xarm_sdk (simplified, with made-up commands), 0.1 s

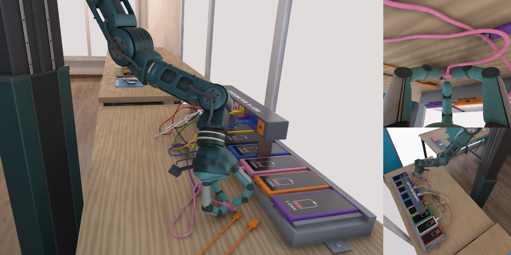R 561 -160 8, 37 6 -93, 34 92 19, 23, tips 0 -20 137, 18 10 137, -16 9 136. Base. Camera 631 -717 412, -27 89 -36, 95 30 4
arm.set_servo_cartesian([561.1, -159.6, 8.1, 168.3, 18.6, 156.2])
arm.set_gripper_position(130)
arm.move_thumb(0.0, -20.2, 136.9)
arm.move_index(17.8, 10.3, 136.9)
arm.move_middle(-15.7, 9.0, 136.0)
base.move(0.0, 0.0, 0.0)

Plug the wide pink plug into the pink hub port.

arm.set_servo_cartesian([561.2, -159.6, 8.1, 168.5, 18.1, 156.2])
arm.set_gripper_position(133)
arm.move_thumb(0.0, -20.5, 136.9)
arm.move_index(17.1, 10.4, 136.9)
arm.move_middle(-16.7, 10.0, 136.3)
base.move(-0.1, 0.0, 0.0)
